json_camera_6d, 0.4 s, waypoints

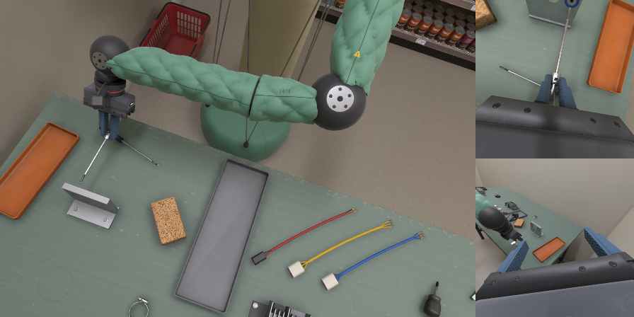R -555 -381 641, 24 96 -15, -80 11 -59, 110. L -336 -67 839, -25 78 57, -94 -33 4, 16. Camera 847, 11 -41 -91
{"right": {"position": [-0.555, -0.381, 0.641], "rotation": [0.550, -0.261, -0.794, -0.800, 0.109, -0.590], "gripper": 0.110}, "left": {"position": [-0.336, -0.067, 0.839], "rotation": [-0.219, 0.529, -0.820, -0.942, -0.333, 0.037], "gripper": 0.016}}

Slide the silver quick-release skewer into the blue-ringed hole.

{"right": {"position": [-0.555, -0.382, 0.641], "rotation": [0.551, -0.261, -0.793, -0.799, 0.108, -0.591], "gripper": 0.110}, "left": {"position": [-0.339, -0.061, 0.835], "rotation": [-0.219, 0.529, -0.820, -0.942, -0.333, 0.037], "gripper": 0.000}}
